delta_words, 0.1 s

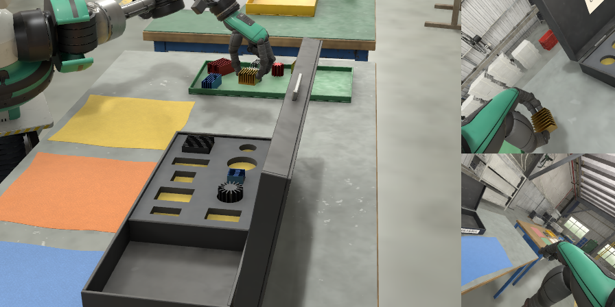R -651 404 1146, 17 90 -39, 35 -43 -83, 96, tips 15 -12 123, 21 106 124, 4 106 125, -13 107 122, -28 104 102. L 37 590 1592, 0 100 1, -94 0 35, 35, tips 16 -22 124, 24 -71 125, 6 -71 125, -10 -42 56, -22 -42 51. Base. Camera 719, -1 45 89, 100 1 0

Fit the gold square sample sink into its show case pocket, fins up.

R right 0 L left 19 up 2 near 45 ccw 2 close 15t502478494i499512497m500510496r500501501l501500500 B500500500
